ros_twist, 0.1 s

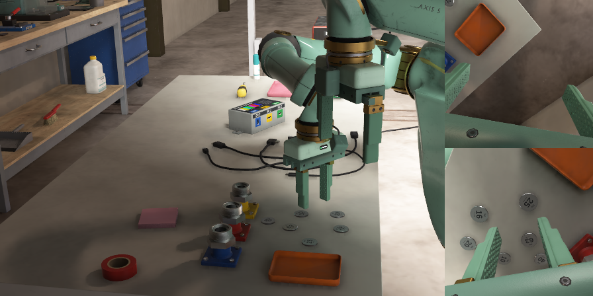R 472 -36 88, -1 0 -100, 97 23 -1, 44. L 540 174 272, 0 0 -100, 0 100 0, 110. Camera 1031 935 582, -34 -88 -33, -93 37 -4

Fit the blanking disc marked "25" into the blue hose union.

right_twist: {linear: {x: 0.052, y: 0.060, z: -0.103}, angular: {x: 0.01, y: 0.01, z: -0.36}}
right_gripper: {position: 0.044}
left_twist: {linear: {x: 0.000, y: 0.000, z: 0.000}, angular: {x: 0.00, y: 0.00, z: 0.00}}
left_gripper: {position: 0.110}
